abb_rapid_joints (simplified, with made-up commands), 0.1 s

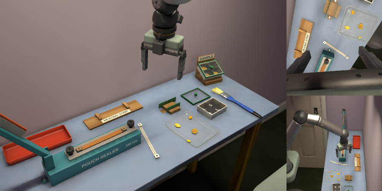R joints -21 29 -12 98 7 54 69, 557 107 223, 0 0 -100, -89 -45 0, 110. Torso joints 472. Camera -42 614 685, 66 -48 -58, -58 -81 1
MoveAbsJ [-21.1,28.8,-12.4,97.5,7.0,54.4,69.1], v10, fine, tool0;
g_MoveTo 110.0;
Set_torso [472.0];

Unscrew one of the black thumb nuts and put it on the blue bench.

MoveAbsJ [-27.6,30.6,-14.5,95.8,8.7,54.8,85.4], v300, fine, tool0;
